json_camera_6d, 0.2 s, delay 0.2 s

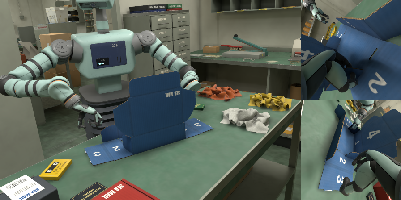R -236 116 1016, 9 98 17, 100 -9 -4, 25, tips 13 13 90, 13 65 92, 5 37 63. L 115 128 1118, 18 98 8, 90 -20 38, 0, tips 13 -27 90, 17 -39 89, 5 -40 54. Base. Camera 510, -7 -95 -32
{"right": {"position": [-0.236, 0.116, 1.016], "rotation": [0.026, -0.176, 0.984, 0.995, -0.088, -0.042], "gripper": 0.025, "thumb": [0.013, 0.013, 0.090], "index": [0.013, 0.065, 0.092], "middle": [0.005, 0.037, 0.063]}, "left": {"position": [0.115, 0.128, 1.118], "rotation": [-0.386, -0.004, 0.923, 0.904, -0.200, 0.377], "gripper": 0.000, "thumb": [0.013, -0.027, 0.090], "index": [0.017, -0.039, 0.089], "middle": [0.005, -0.040, 0.054]}, "base": [0.000, 0.000, 0.000]}

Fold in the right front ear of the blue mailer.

{"right": {"position": [-0.222, 0.099, 1.076], "rotation": [-0.235, -0.271, 0.933, 0.972, -0.083, 0.221], "gripper": 0.025, "thumb": [0.013, 0.013, 0.090], "index": [0.013, 0.065, 0.092], "middle": [0.005, 0.037, 0.063]}, "left": {"position": [0.116, 0.140, 1.122], "rotation": [-0.385, -0.012, 0.923, 0.906, -0.193, 0.376], "gripper": 0.000, "thumb": [0.018, -0.049, 0.078], "index": [0.020, -0.025, 0.079], "middle": [0.005, -0.038, 0.055]}, "base": [0.000, 0.000, 0.000]}
